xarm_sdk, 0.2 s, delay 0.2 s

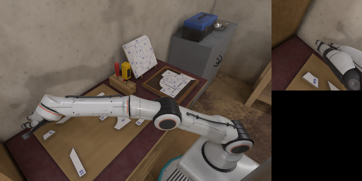R 681 593 61, 0 1 -100, 97 23 0, 42, tips 79 148 105, 38 204 137, 6 218 144, -25 206 138, -56 174 121. Base. Camera 80 575 744, 54 -50 -67, -68 -74 1
arm.set_servo_cartesian([680.7, 592.6, 61.3, -179.8, -0.4, 103.0])
arm.set_gripper_position(260)
arm.move_thumb(78.6, 147.9, 105.3)
arm.move_index(37.7, 203.8, 137.4)
arm.move_middle(6.3, 217.9, 144.4)
arm.move_ring(-25.0, 205.8, 138.1)
arm.move_little(-56.1, 174.4, 120.7)
base.move(0.0, 0.0, 0.0)

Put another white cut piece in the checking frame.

arm.set_servo_cartesian([680.8, 592.6, 61.2, -179.8, -0.4, 103.1])
arm.set_gripper_position(328)
arm.move_thumb(75.8, 24.1, 175.1)
arm.move_index(22.3, 150.3, 175.1)
arm.move_middle(8.0, 62.4, 121.8)
arm.move_ring(-15.7, 64.3, 134.4)
arm.move_little(-37.1, 72.8, 132.6)
